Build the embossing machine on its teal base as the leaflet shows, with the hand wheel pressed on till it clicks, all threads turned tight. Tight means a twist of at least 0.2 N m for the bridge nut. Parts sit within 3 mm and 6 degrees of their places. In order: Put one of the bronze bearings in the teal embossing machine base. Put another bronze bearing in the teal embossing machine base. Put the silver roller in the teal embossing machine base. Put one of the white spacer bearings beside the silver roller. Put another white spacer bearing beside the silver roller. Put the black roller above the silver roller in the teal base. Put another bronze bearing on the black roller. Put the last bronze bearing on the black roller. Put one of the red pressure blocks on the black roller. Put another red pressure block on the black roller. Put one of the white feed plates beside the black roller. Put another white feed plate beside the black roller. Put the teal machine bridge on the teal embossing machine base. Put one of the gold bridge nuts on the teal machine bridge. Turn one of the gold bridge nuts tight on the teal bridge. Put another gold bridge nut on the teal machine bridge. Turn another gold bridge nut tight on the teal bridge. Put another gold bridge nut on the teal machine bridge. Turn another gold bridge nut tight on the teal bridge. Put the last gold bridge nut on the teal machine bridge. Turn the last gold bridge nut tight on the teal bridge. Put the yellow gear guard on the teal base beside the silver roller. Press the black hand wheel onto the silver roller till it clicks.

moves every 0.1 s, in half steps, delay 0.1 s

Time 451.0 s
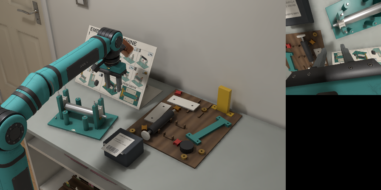C536 R467735588500600501415499553044

R634538470498508498500
R632546470498508498500
R627554471498506498500
R621566472500506498500
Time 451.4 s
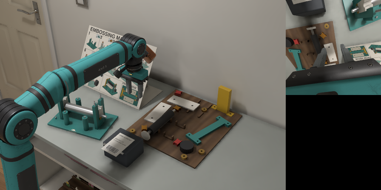C536 R486740583499600501418499557044

R612578476500506498500
R591586479500506498500
R569588485498506498500
R541574489
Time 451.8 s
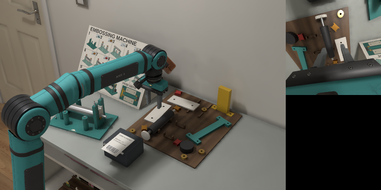C536 R505752579499600501420499560044

R520554494498504498500
R505530495
R500512498
R498502500500500500500
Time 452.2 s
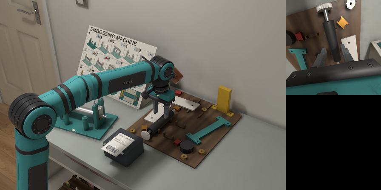C536 R511763578500600500421500562044

R498498500
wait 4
R496496499
hold
hold
R496504499
R496512499
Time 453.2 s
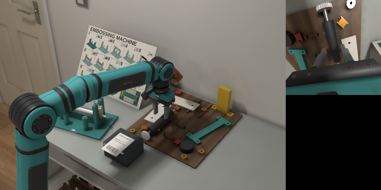C536 R511763578500600500421500562044

R496526499
R498534500
R498540500
R498538498
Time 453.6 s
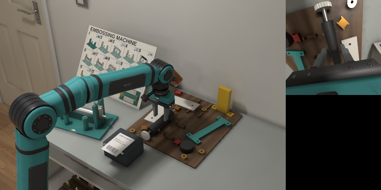C536 R510767578500600500421500562044

R498532498
R498522498
hold
hold
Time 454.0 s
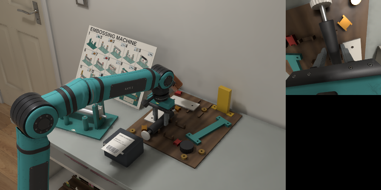C536 R510773578500600500421500562044

hold
R498498500
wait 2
R498498500500500500460
R498498500500500500460
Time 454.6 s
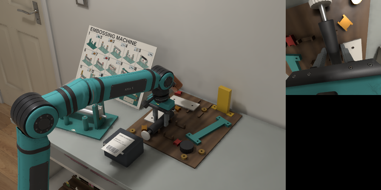C536 R510773578500600500421500562041

R498496500500500500460
hold
R496490499
R497480497
R494456499500506500500
R490426500500516498500
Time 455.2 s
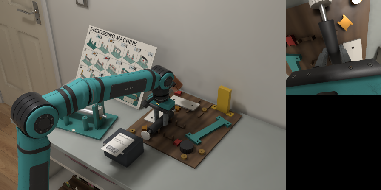C536 R510772578500600500421500562036

R475402503500528498500
R456384505500538500500
R433380508500544500500
R413386511500546500500
